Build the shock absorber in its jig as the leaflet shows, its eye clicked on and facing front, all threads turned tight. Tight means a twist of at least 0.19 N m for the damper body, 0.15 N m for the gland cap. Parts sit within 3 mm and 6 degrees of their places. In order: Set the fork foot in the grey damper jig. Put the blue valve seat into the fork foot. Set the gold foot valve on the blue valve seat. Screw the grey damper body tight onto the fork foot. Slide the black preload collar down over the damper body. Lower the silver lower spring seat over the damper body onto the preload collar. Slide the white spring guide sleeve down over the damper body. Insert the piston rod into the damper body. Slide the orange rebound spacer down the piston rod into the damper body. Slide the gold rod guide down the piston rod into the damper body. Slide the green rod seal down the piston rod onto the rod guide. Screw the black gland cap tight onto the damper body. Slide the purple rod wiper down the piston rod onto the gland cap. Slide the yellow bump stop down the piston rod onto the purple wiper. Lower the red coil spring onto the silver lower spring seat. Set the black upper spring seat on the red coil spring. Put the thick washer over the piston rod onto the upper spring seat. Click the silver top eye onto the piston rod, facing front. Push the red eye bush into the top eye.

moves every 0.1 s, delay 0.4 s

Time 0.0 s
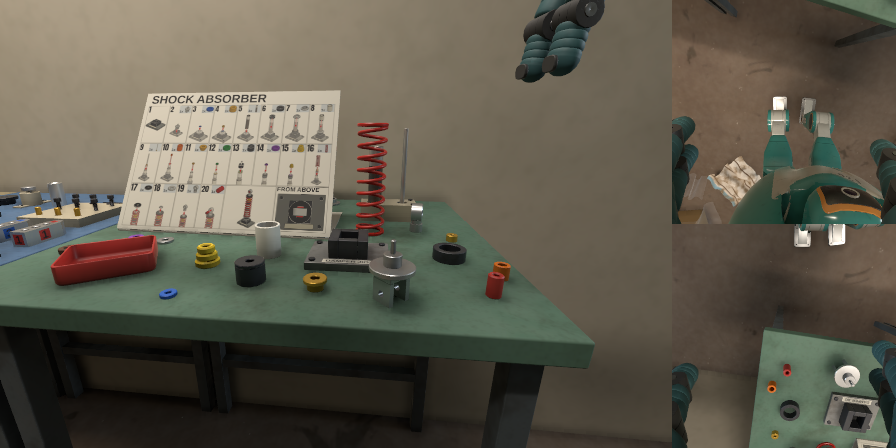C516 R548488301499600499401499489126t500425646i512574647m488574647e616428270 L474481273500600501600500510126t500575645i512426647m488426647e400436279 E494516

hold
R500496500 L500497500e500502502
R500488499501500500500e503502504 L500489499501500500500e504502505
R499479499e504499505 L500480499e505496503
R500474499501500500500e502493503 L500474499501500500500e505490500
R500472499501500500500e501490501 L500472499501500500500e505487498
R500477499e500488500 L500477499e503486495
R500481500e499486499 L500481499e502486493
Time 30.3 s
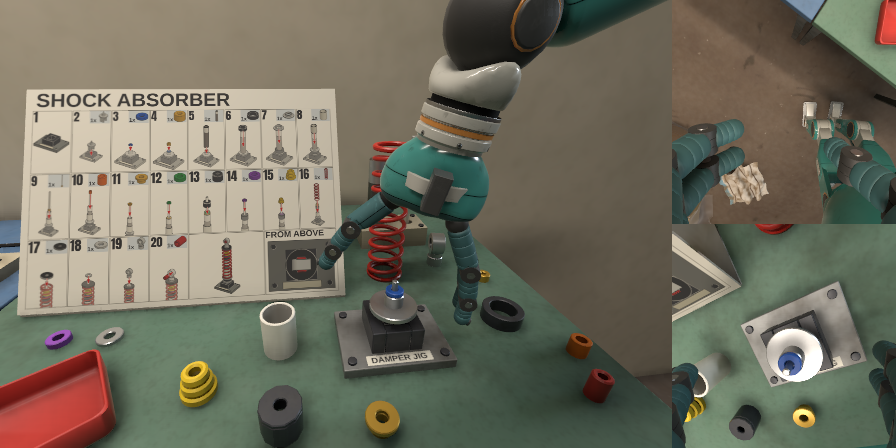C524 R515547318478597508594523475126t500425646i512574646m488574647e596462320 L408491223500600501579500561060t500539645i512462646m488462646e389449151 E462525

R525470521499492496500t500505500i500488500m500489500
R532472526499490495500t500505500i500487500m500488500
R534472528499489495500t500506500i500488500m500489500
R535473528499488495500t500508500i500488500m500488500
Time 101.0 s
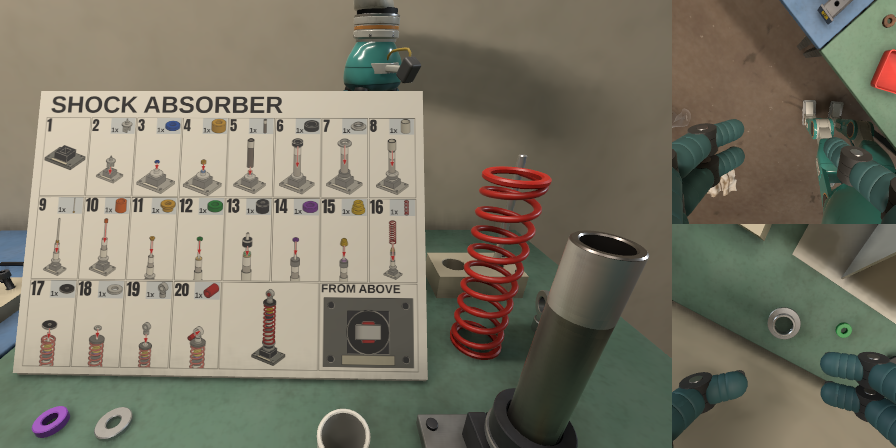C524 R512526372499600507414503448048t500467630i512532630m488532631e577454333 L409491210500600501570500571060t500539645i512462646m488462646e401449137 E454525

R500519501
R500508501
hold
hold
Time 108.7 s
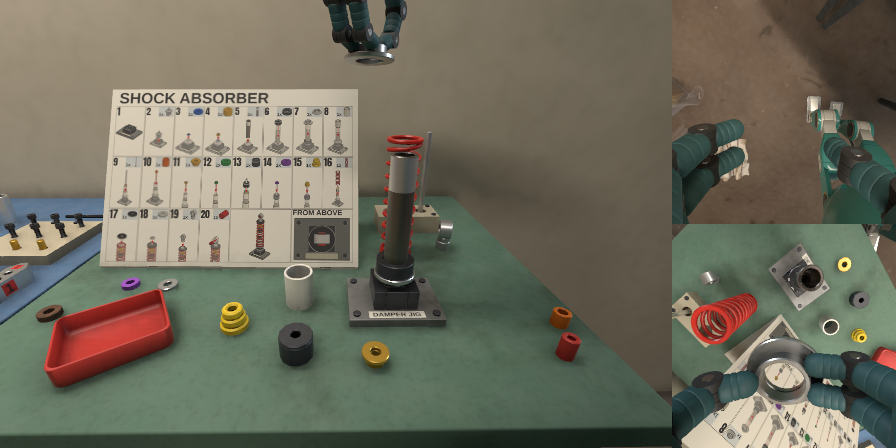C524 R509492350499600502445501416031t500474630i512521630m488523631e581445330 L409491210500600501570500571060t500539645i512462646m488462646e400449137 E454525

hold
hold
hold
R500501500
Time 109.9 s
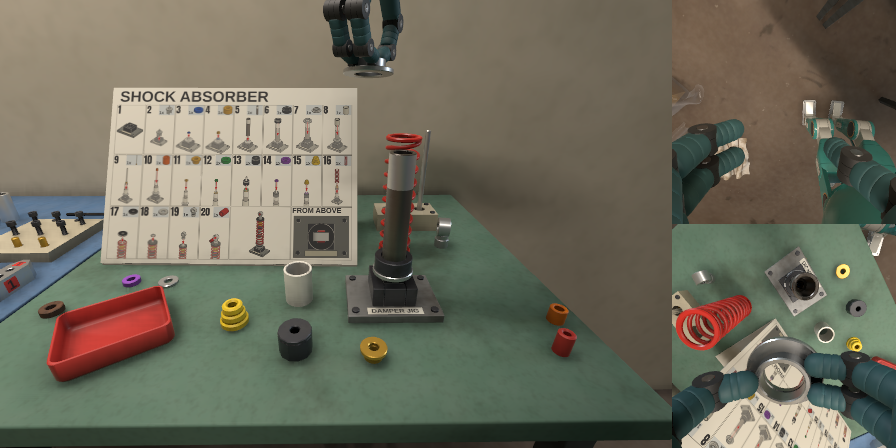C524 R509497347499600501452501412031t500474630i512521630m488523631e582446329 L409491210500600501570500571060t500539645i512462646m488462646e401449137 E454525

R500508498
hold
hold
R504500499501500500500
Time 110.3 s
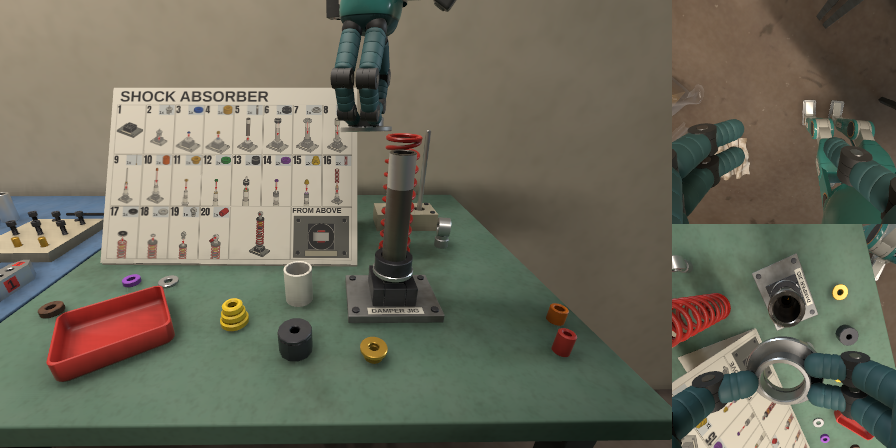C524 R508511340500600500469500405031t500474630i512521630m488523631e582449330 L409491210500600501570500571060t500539645i512462646m488462646e401449137 E454525

R509500497503500500500
R515500493506500501500
R520500491508500501500
R519501492507500501500
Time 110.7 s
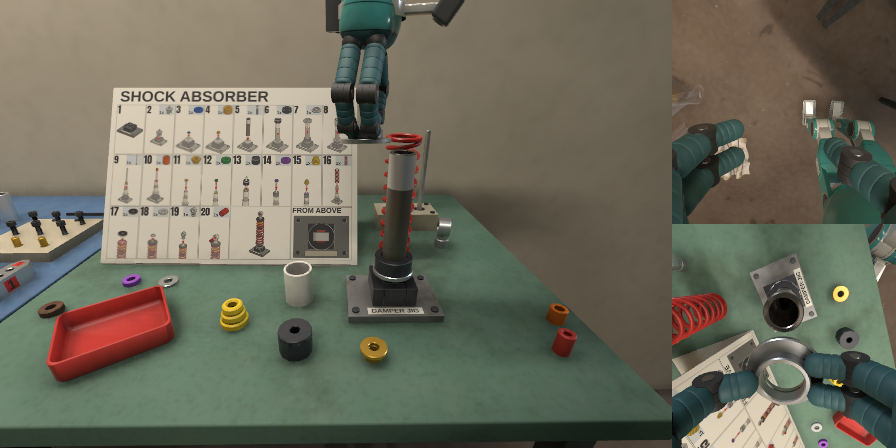C524 R508513339500600500469500405031t500474630i512521630m488523631e582450330 L409491210500600501570500571060t500539645i512462646m488462646e401449137 E454525

R514502494505500501500
R508504497503500500500
R503506499
R501507500
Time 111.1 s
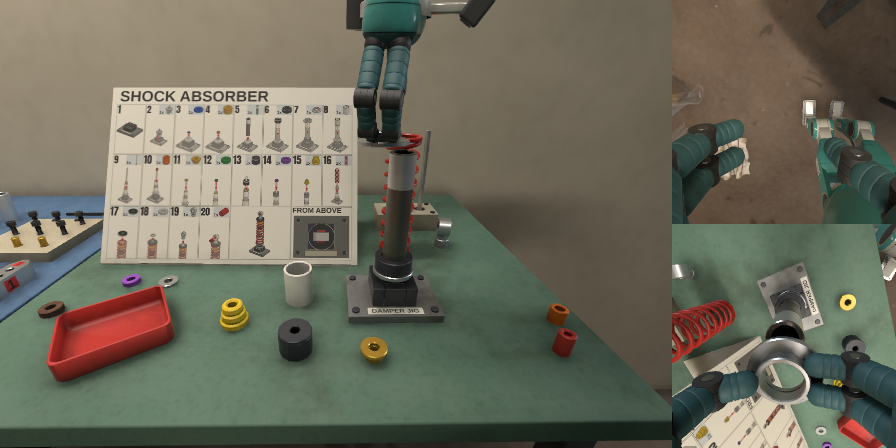C524 R514513337499600508469508405031t500474630i512521630m488523631e589448327 L409491210500600501570500571060t500539645i512462646m488462646e401449137 E454525

R500506500
hold
hold
R500500500
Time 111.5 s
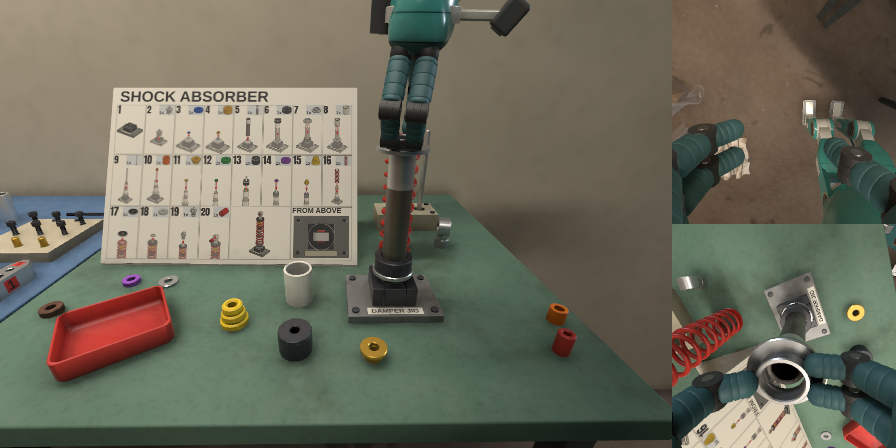C524 R518515335499599514469513406031t500474630i512521630m488523631e593447324 L409491210500600501570500571060t500539645i512462646m488462646e401449137 E454525

hold
Ri500499500
R500503500498500500500
R500506500497500500500
R500509500496500500500m500496498
R500511500494500500500
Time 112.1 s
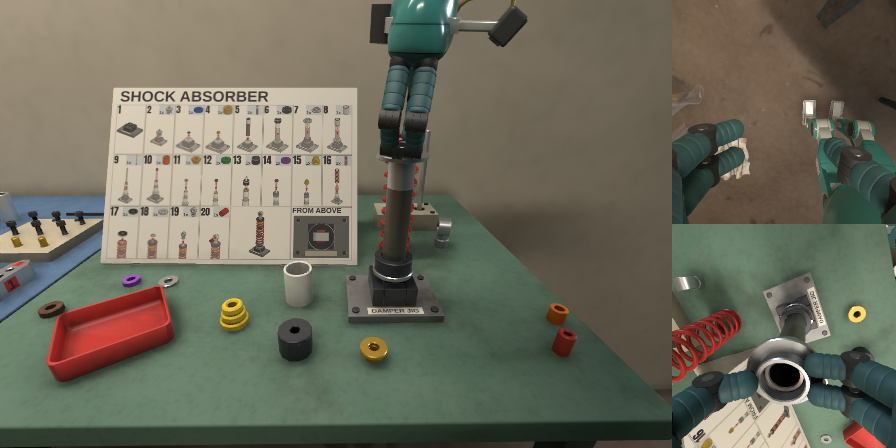C524 R518517335499599514469513406031t500474630i512521630m488523631e593447325 L409491210500600501570500571060t500539645i512462646m488462646e401449137 E454525

R500512500494500499500
R500512499494500499500
R500514499496500500500
R500516499497500500500
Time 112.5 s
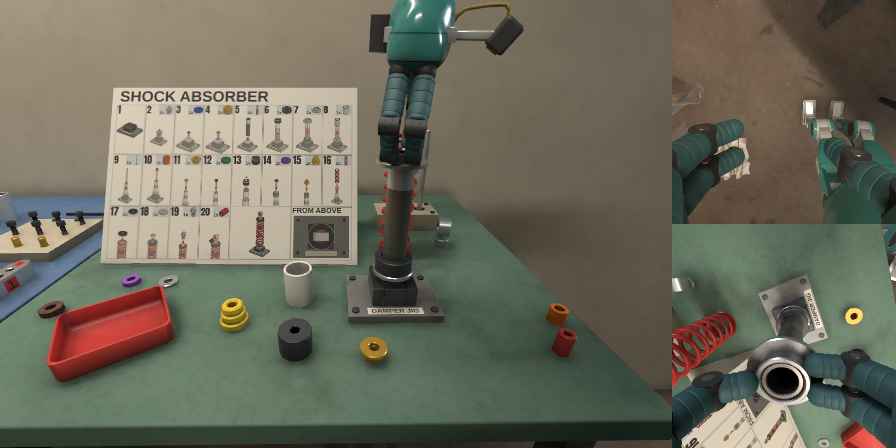C524 R518519335499600509469509405031t500474630i512521630m488523631e592448325 L409491210500600501570500571060t500539645i512462646m488462646e401449137 E454525

R500520500
R500523500
R500524499
R500522499e494504504
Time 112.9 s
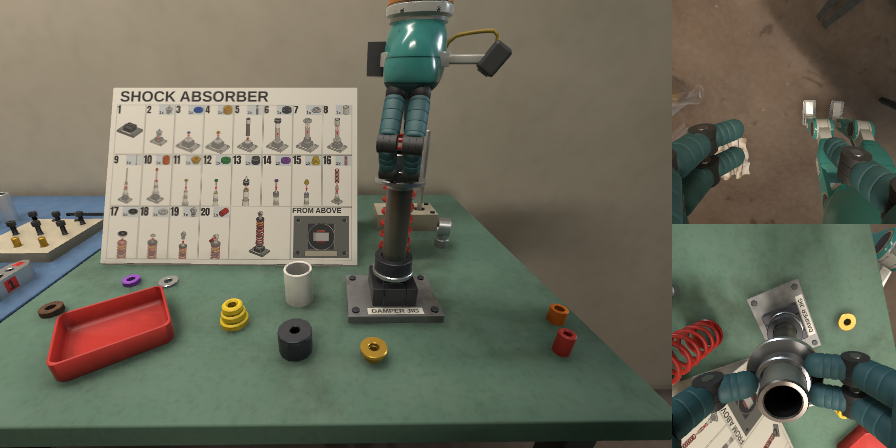C524 R518525335500600501469501405031t500474630i512522630m488523631e591450326 L409491210500600501570500571060t500539645i512462646m488462646e401449137 E454525

R500516500
R500509500
hold
Rm500496499
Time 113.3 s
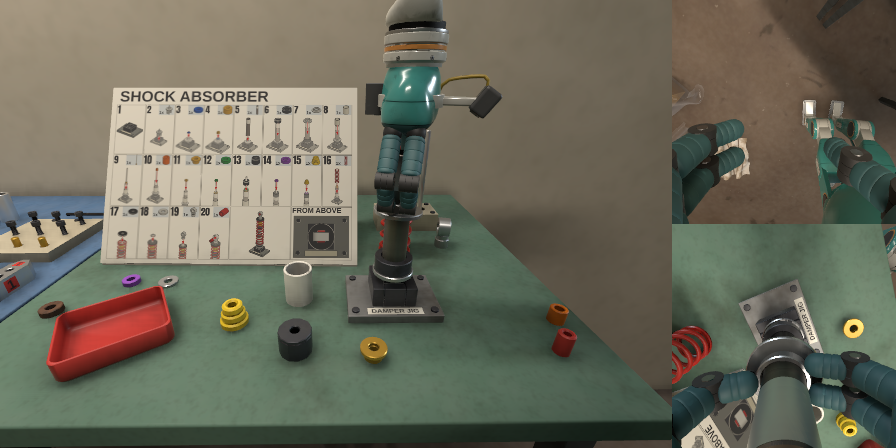C524 R518534335500600500469500405031t500474630i512521630m488523631e589453328 L409491210500600500570500571060t500539645i512462646m488462646e401449137 E454525

Rt500503499i500500501
hold
Rt500502499i500499500m500497499
Rt500501500i500500499m500499500
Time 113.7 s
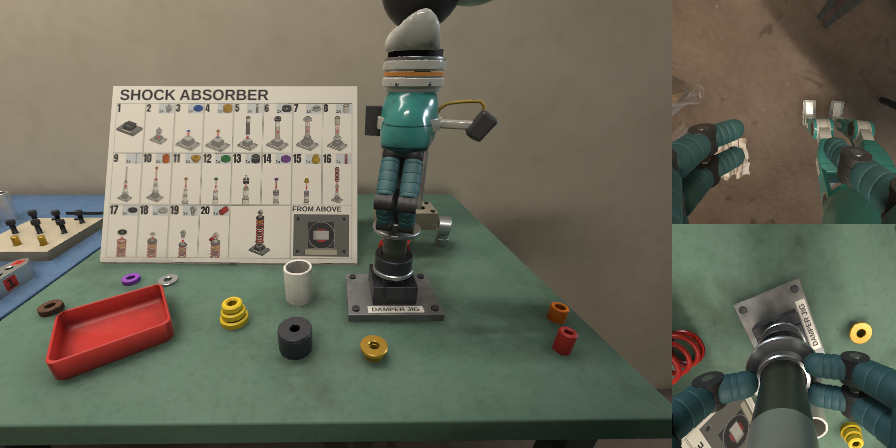C524 R518538335500600500469500405031t500474630i512521630m488523631e588453329 L409490210500600501570500571060t500539645i512462646m488462646e401448137 E454525

R500498500t500499500i500501499m500501500
R500497500t500498500i500503500m500503500
R500496500t500496500i500504500m500504500
R500495500t500492501i500511502m500510501
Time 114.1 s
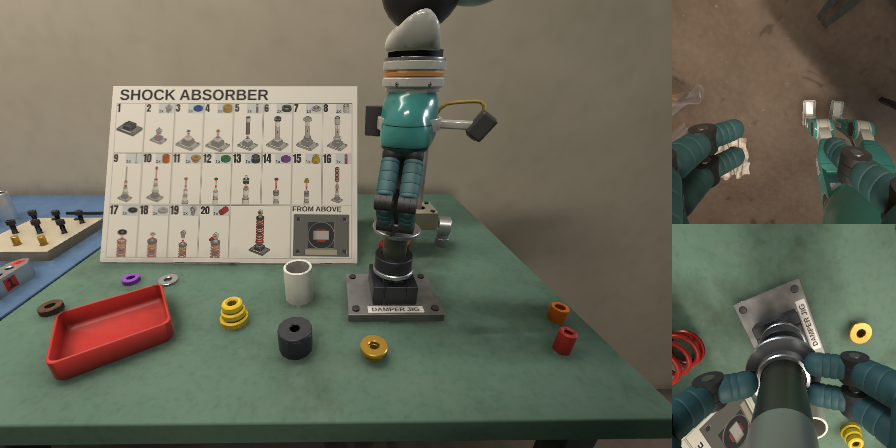C524 R518538335500600500469500405031t500474630i512521631m488523631e588453329 L409490210500600500570500571060t500539645i512462646m488462646e401448137 E454525

R500494500t500493502i500510502m500509502
R500493500
R500493500
R500495500m500501500
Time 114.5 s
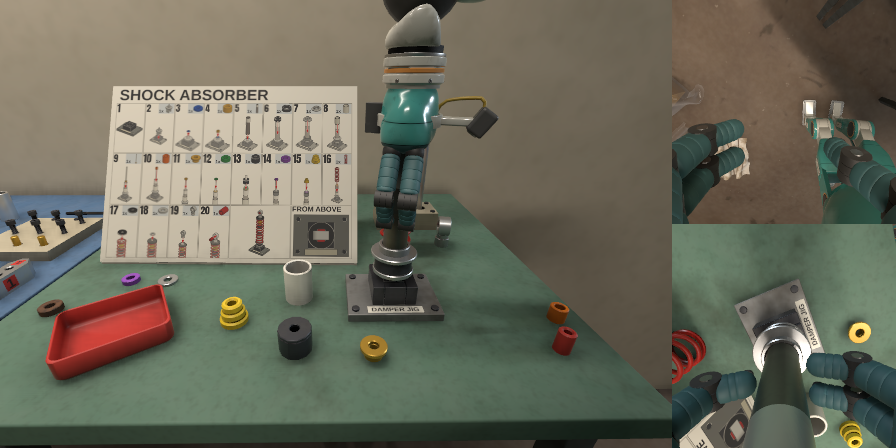C524 R518537335500600500469500405035t500472630i512523631m488525631e588453329 L409490210500600501570500571060t500539645i512462646m488462646e401448137 E454525

hold
hold
hold
Rt500498502i500502502m500501502
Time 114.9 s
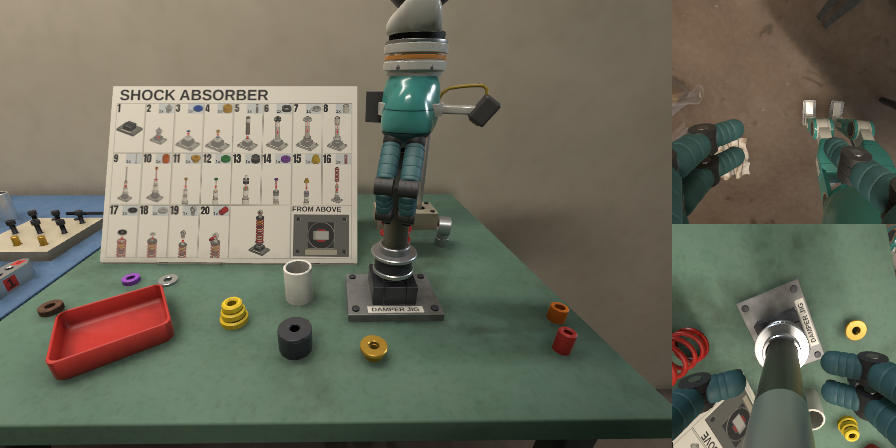C524 R518534335500600500469500405051t500465632i512533632m488534633e589452328 L409490210500600501570500571060t500539645i512462646m488462646e401448137 E454525

Rt500490509i500511509m500510509
Rt500477514i500525514m500525514
Rt500466511i500532511m500532511
Rt500475506i500528505m500528505
Rt500482500
Ri500507500m500507500
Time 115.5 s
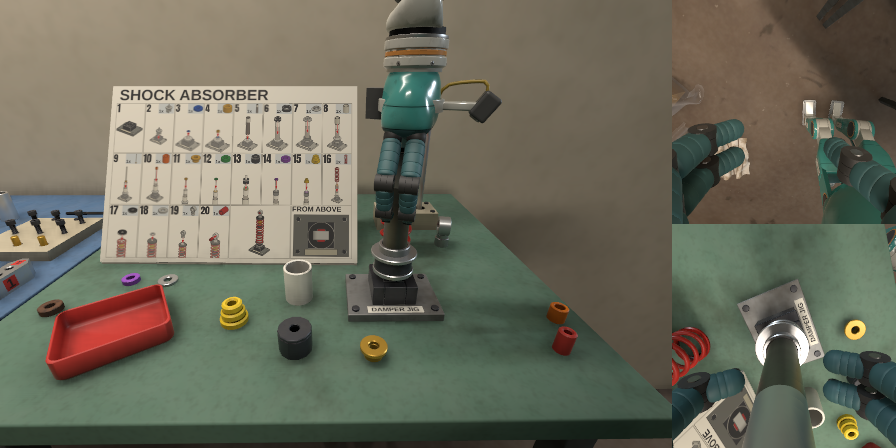C524 R518534335500600500469500405057t500462635i512537636m488537636e589452328 L409490210500600501570500571060t500539645i512462646m488462646e401448137 E454525

Rm500502500
Ri500501500
R500497500t500509500i500491500m500492500 L498500498
R500491500t500512500i500488500m500488500 L495500495
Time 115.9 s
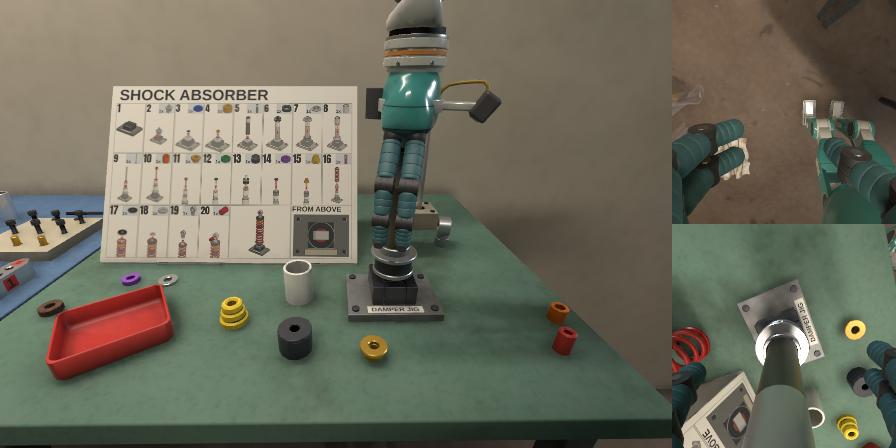C524 R518534335500600500469500405126t500429646i512572647m488572647e589452328 L409490210500600501570500571060t500539645i512462646m488462646e401448137 E454525

R500480500t500511500i500489500m500489500 L489500488
R500468500t500508499i500489499m500490499 L482501481
R500458500t500507500i500489500m500490500 L476501474
R499451500t500506500i500489500m500490500 L471501469
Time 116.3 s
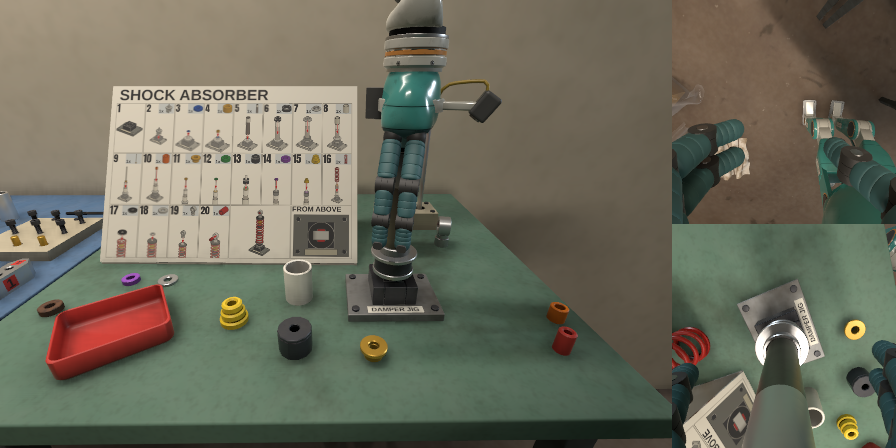C524 R518533335500600500469500405126t500427646i512572647m488572647e589452328 L409490210500600500570500571060t500539645i512462646m488462646e401448136 E454525

R494454501500498500500t500506500i500488500m500489500 L469501466
R484465501500494500500t500507500i500488500m500489500 L468501466
R472478502500489499500t500507500i500488500m500489500 L469501468
R462488503500485499500t500508500i500495500m500489500e462503518 L472501472
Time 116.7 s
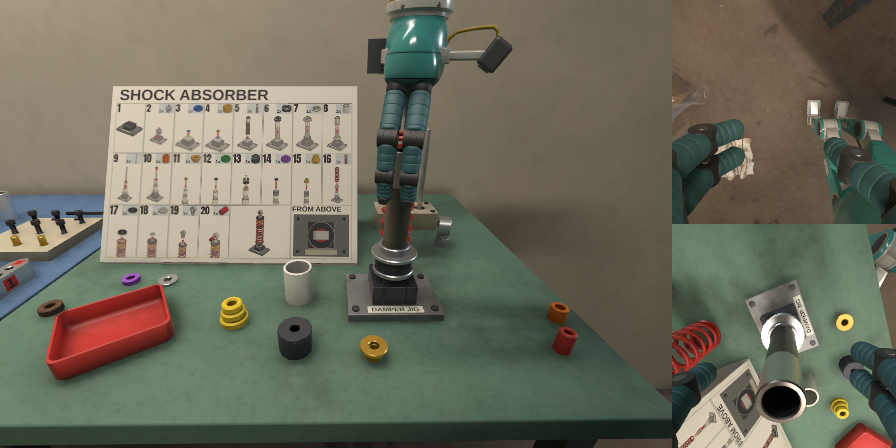C524 R518523335500600500469500405102t500439646i512558647m488559647e591448326 L403491204500600501570500571060t500539645i512462646m488462646e407445128 E454525

R461504503500483499500t500508500i500495500m500495500e462506517 L479501479
R467523502500482500500t500509500i500496500m500495500e468509513 L486500486
R475537501500482500500t500509500 L493501492
R478538502501482501500t500499500
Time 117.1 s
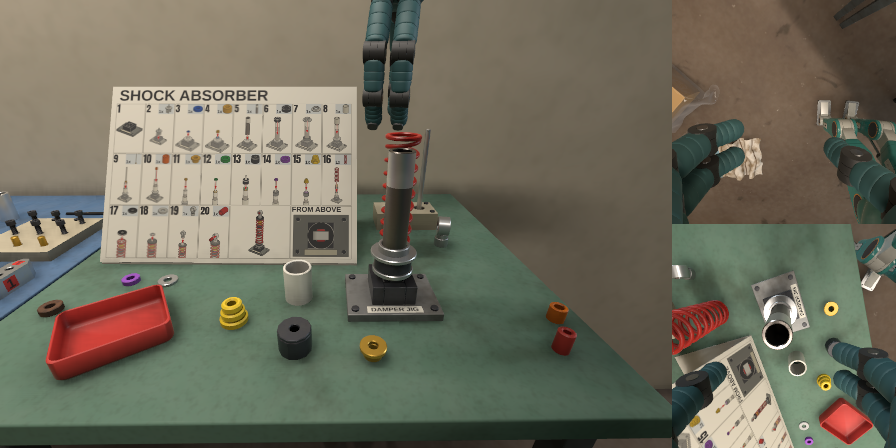C524 R512505335500600500478500402078t500448646i512542647m488544647e586447328 L388491187500600501570499571060t500539645i512462646m488462646e418439119 E454525

R479541501500482500500t500502499i500495499m500495499
R479540501500482500500i500499500m500499500
R481540501500484500500t500506500i500498500m500498500
R485539501501487501500t500503500i500502500m500501500
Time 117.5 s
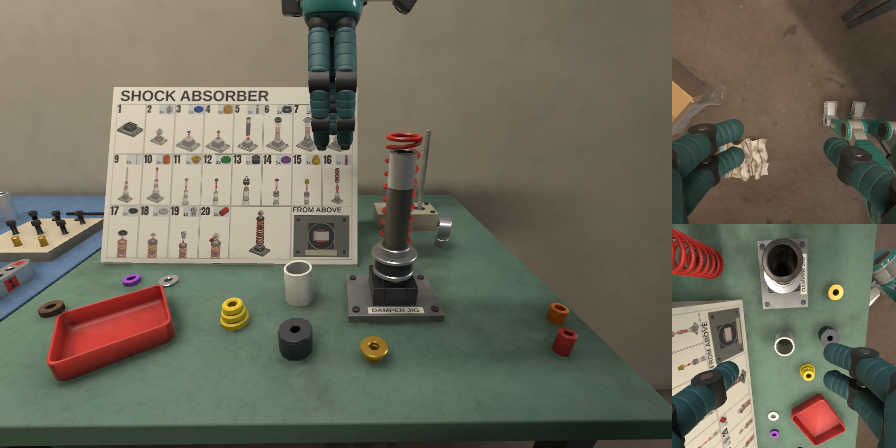C524 R497512336500600500505500400062t500458646i512537647m488537647e572451334 L381492180500600501570499571060t500539645i512462646m488462646e421437116 E454525

R490532501501491501500t500502500m500501500
R496522500t500501500
R499512500
R500505500
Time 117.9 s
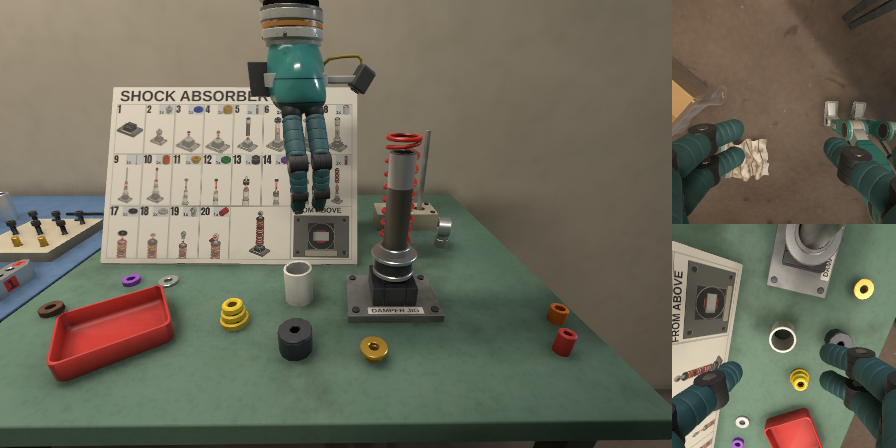C524 R488530337501600499530499405057t500460645i512535646m488535647e561460337 L381492180500600501570500571060t500539645i512462646m488462646e421437116 E454525

hold
hold
hold
R500503500t500501500i500499500m500499500
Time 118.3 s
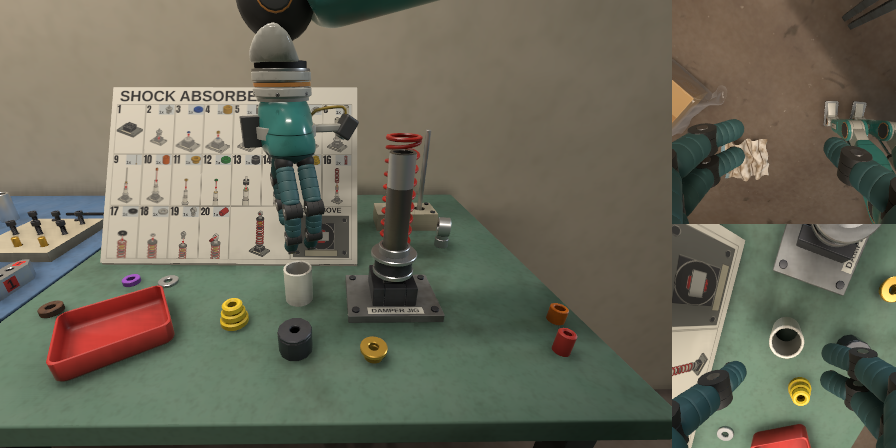C524 R486541337500600500538500408056t500463645i512536646m488536647e558465338 L381492180500600501570500571060t500539645i512462646m488462646e421437116 E454525

R500507500t500504500i500497500m500496500
R501514500t500503500
R502520500i500498500m500498500
R502523500t500506499i500495500m500496499
R501522500t500501500i500499500m500499500e496508500
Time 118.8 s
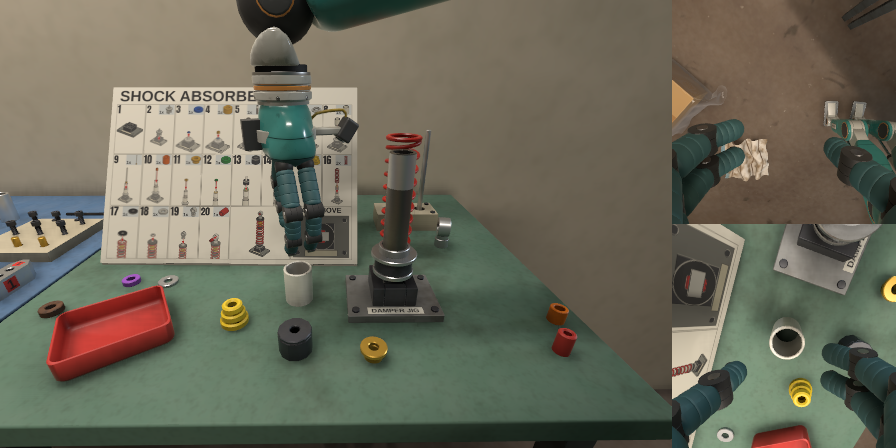C524 R486541337500600500538500407056t500463645i512536646m488536647e558466338 L381492180500600501570500571060t500539645i512462646m488462646e421437116 E454525

R501517500t500504500i500497500m500496500e497505500
R501510500500500500500t500499500i500499500m500501500
R501505500t500499500m500501500
hold
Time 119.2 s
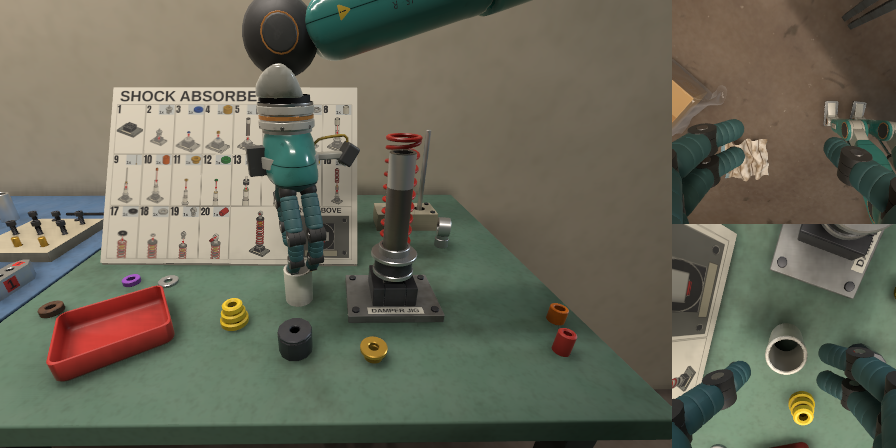C524 R486549337500600500538500407049t500467645i512533646m488532647e557470338 L381492180500600501570500571060t500539645i512462646m488462646e421437116 E454525

hold
hold
Rt500504500i500495500m500495500
hold
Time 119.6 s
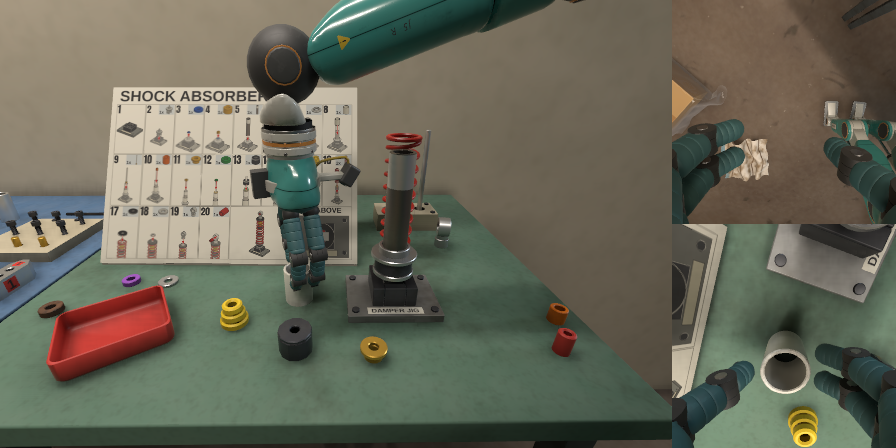C524 R487555337500600500538500407046t500468645i512531646m488531646e557471338 L381492180500600501570500571060t500539645i512462646m488462646e421437116 E454525

Rt500504500i500495500
Rt500504500i500495500m500495500
Rt500504500i500495500m500495500
Rt500504500i500495500m500495500
Rt500499500i500495500m500495500
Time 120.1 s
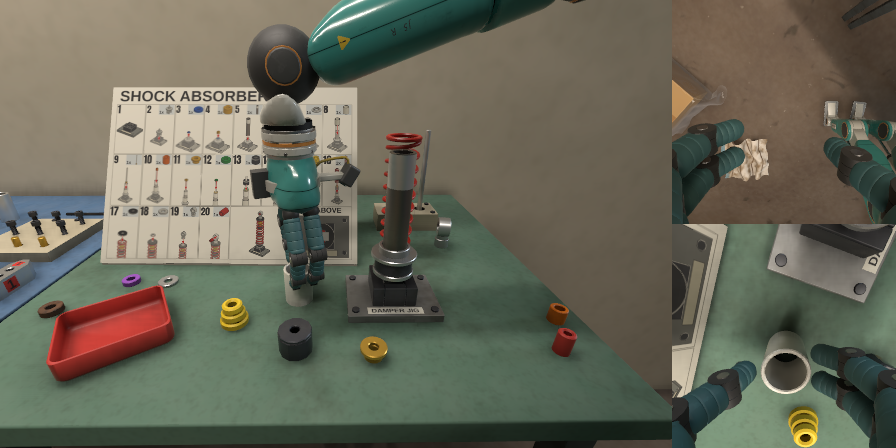C524 R486555337500600500538500407039t500471645i512527646m488528646e557471338 L381492180500600501570500571060t500539645i512462646m488462646e421437116 E454525

Rt500502500i500499500m500498500
Rt500508498i500496499m500496499
Rt500514496i500493498m500493498
Rt500514496i500491497m500491497
Rt500514496i500490497m500489497
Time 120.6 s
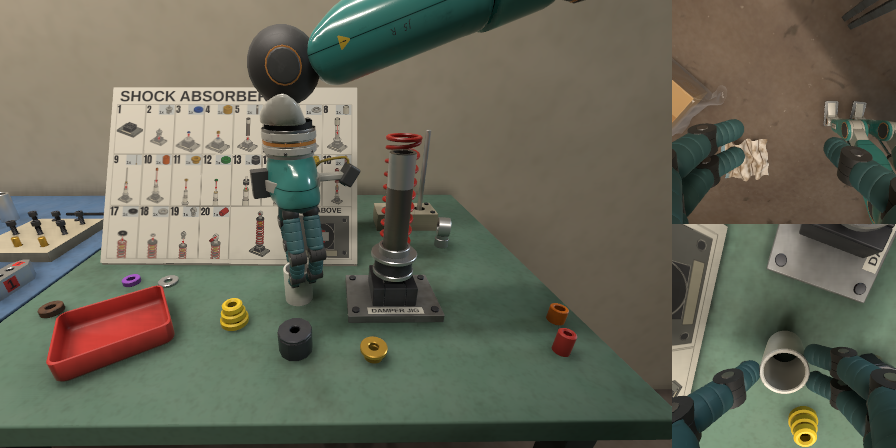C524 R486555337500600500538500407032t500474645i512523647m488523647e557471338 L381492180500600501570500571060t500539645i512462646m488462646e421437116 E454525

Rt500513496i500489497
hold
hold
R500494500
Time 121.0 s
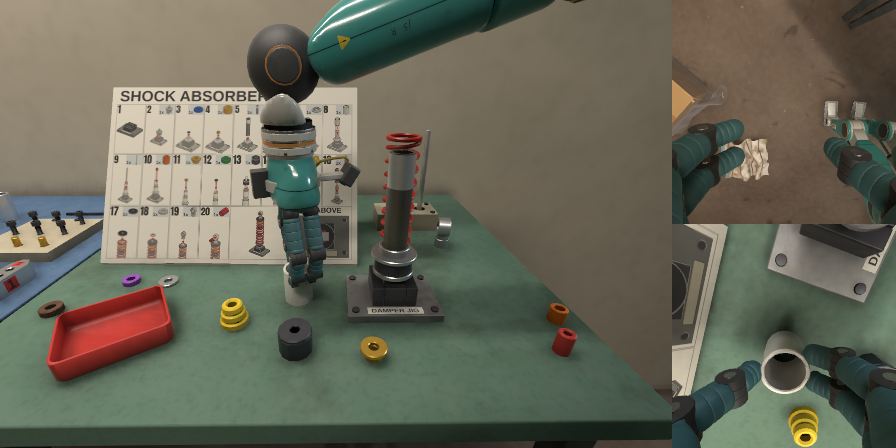C524 R486555337500600500538500407030t500476645i512522647m488523647e557471338 L381492180500600501570500571060t500539645i512462646m488462646e421437116 E454525

R500486500
R501473500
R504462500
R508453499
R511450498
R513449498
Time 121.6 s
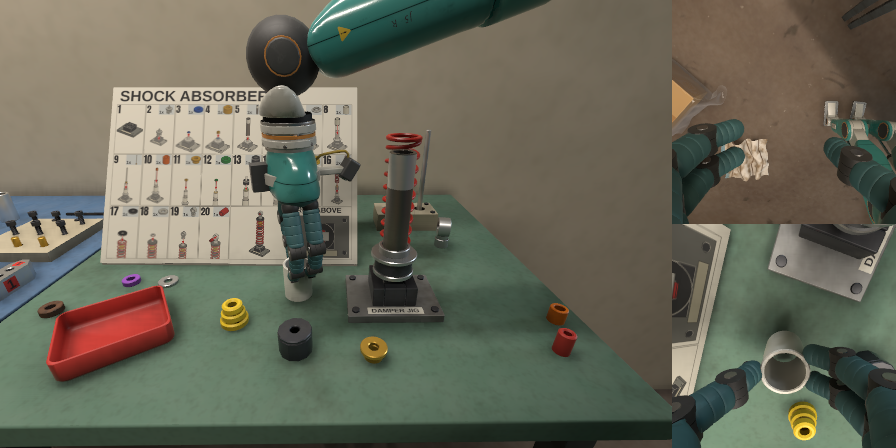C524 R486552337500600500538500407030t500476645i512522647m488523647e557470338 L381492180500600501570500571060t500539645i512462646m488462646e421437116 E454525

R513448498
R513448498e515475493
R513449498
R515451498
